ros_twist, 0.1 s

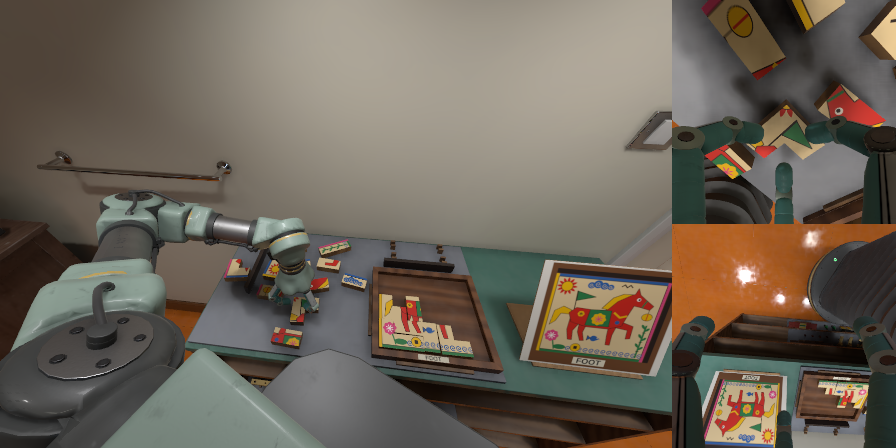R 266 -383 1098, 0 0 -100, 0 100 0, 142, tips 0 -82 147, 71 41 147, -71 41 147. L 340 310 822, 0 0 -100, 96 29 0, 44, tips 0 31 134, 26 -15 134, -26 -15 134. Base. Camera 95 43 1418, 63 39 -68, 52 -85 0

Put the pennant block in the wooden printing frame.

right_twist: {linear: {x: 0.000, y: 0.000, z: 0.000}, angular: {x: 0.00, y: 0.00, z: 0.00}}
right_gripper: {position: 0.142}
right_thumb: {thumb_x: 0.000, thumb_y: 0.000, thumb_z: 0.000}
right_index: {index_x: 0.000, index_y: 0.000, index_z: 0.000}
right_middle: {middle_x: 0.000, middle_y: 0.000, middle_z: 0.000}
left_twist: {linear: {x: 0.006, y: 0.000, z: -0.063}, angular: {x: 0.00, y: 0.00, z: 0.00}}
left_gripper: {position: 0.044}
left_thumb: {thumb_x: 0.000, thumb_y: 0.045, thumb_z: -0.003}
left_index: {index_x: 0.074, index_y: -0.051, index_z: 0.014}
left_middle: {middle_x: -0.085, middle_y: -0.051, middle_z: 0.014}
cmd_vel: {linear: {x: 0.000, y: 0.000}, angular: {z: 0.00}}
